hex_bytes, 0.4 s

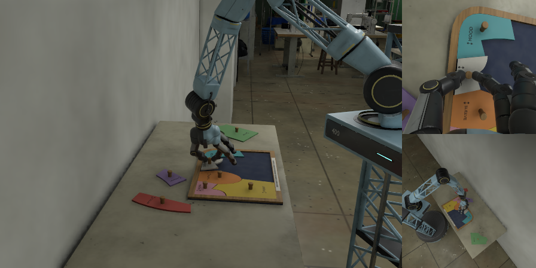R 40 631 1497, 14 90 41, 99 -13 -6, 11, tips 0 -19 175, 30 97 176, 0 15 177, -30 95 176. Camera 681, 0 34 94, 100 -1 0

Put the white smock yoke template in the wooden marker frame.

7E27E6842800800800FF480080080080080080080080280D800800800
